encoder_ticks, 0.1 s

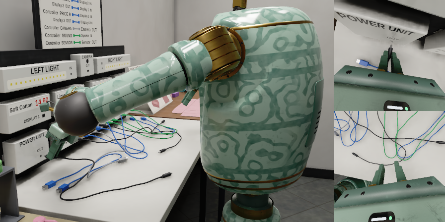R joints 46 102 -58 138 86 -46 26, 370 -343 157, 45 26 -85, 52 -85 1, 28. L joints 67 41 -76 99 65 -90 96, 579 223 69, 50 9 -86, 18 -98 0, 11. Torso joints 332. Base. Camera -165 936 425, 43 -88 -22, -90 -44 0
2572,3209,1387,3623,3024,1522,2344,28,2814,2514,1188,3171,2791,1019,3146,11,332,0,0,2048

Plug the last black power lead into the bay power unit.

2572,3210,1387,3623,3024,1522,2344,28,2816,2513,1191,3157,2791,1028,3131,0,332,0,0,2048
